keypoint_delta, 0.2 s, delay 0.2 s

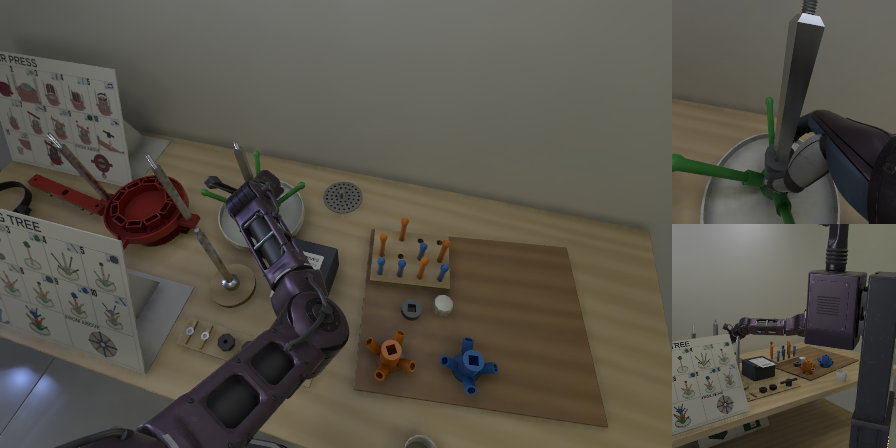R -215 638 525, -46 84 28, 49 -2 87, 44, tips 12 11 105, 20 68 106, 6 68 106, -9 35 49, -18 34 45. Base. Camera 747, -4 83 56, 100 5 0

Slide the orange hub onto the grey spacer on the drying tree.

R518467490497501494503500504t500497500i500503500m499503500r500499505l501499504 B500500500
